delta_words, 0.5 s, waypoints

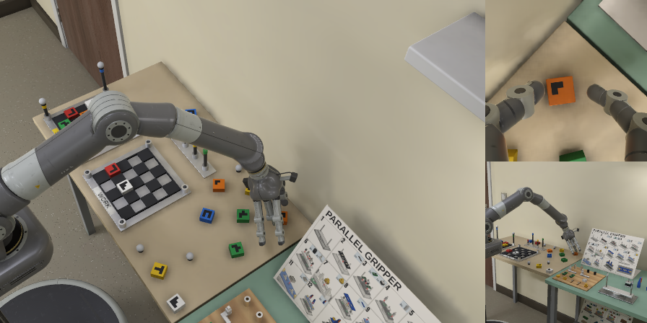R 191 1415 901, 44 88 -15, -24 -5 -97, 49, tips 0 -37 176, 30 124 157, 0 35 178, -30 125 157. Base. Camera 1476, 4 79 61, 100 -5 0

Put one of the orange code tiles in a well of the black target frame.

R down 24 away 3 cw 1 tipright 1 close 1t500502500i500500500m500498500r500500500
